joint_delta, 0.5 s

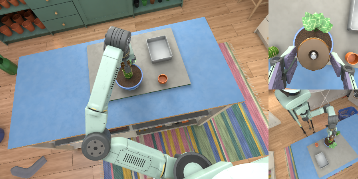R joints -56 108 63 92 78 104 143, 748 51 241, 24 -3 -97, -10 -100 0, 66. Torso joints 612. Base. Camera 323 104 899, 39 -6 -92, -38 -92 -10

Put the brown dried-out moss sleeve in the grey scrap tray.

R518496519481520487510475 B500500500
